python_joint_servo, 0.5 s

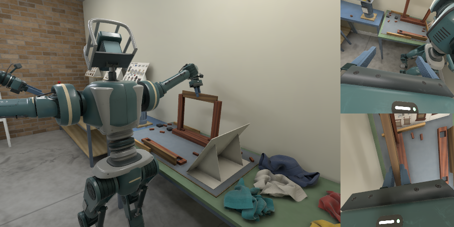R joints 34 126 -55 67 -75 103 -51, 72 -730 389, -38 -1 -93, -1 100 0, 16. L joints 96 83 -74 106 150 -83 -61, 363 257 446, -3 -86 -52, -100 4 0, 110. Torso joints 399. Base. Camera -813 390 620, 71 -66 -26, -67 -74 3
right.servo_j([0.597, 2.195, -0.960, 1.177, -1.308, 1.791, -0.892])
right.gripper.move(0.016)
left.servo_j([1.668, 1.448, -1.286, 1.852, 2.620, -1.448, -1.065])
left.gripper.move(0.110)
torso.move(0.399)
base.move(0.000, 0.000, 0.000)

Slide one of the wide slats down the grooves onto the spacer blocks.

right.servo_j([0.645, 2.173, -1.057, 1.240, -1.315, 1.710, -0.844])
right.gripper.move(0.000)
left.servo_j([1.667, 1.448, -1.287, 1.851, 2.620, -1.449, -1.067])
